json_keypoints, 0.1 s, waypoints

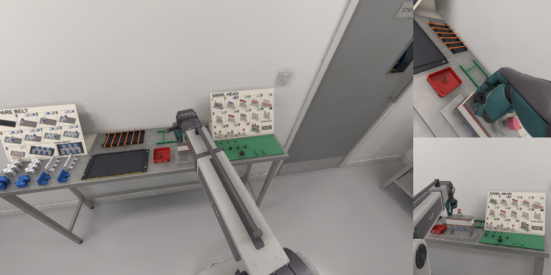R 716 158 162, -1 1 -100, 97 23 -1, 21, tips 14 29 121, 24 65 123, 6 66 123, -8 29 69, -16 29 60. Base. Head -12 43. Camera 35 154 786, 72 -15 -68, -21 -98 0
{"arm": {"points": [717.6, 156.2, 281.8, 696.0, 152.9, 162.0, 736.3, 162.3, 161.7], "thumb": [14.5, 28.7, 121.3], "index": [23.7, 64.6, 122.9], "middle": [6.2, 65.7, 122.7], "ring": [-7.7, 28.6, 69.1], "little": [-16.2, 29.4, 60.2]}, "base": [0.0, 0.0, 0.000], "head": [-0.210, 0.750]}

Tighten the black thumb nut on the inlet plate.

{"arm": {"points": [717.2, 157.9, 282.4, 704.2, 162.0, 162.5, 729.9, 154.2, 162.4], "thumb": [17.1, 46.6, 114.8], "index": [22.3, 55.0, 120.7], "middle": [5.9, 55.2, 118.8], "ring": [-7.7, 28.1, 65.0], "little": [-15.5, 29.6, 59.9]}, "base": [-0.1, 0.4, 0.000], "head": [-0.194, 0.750]}
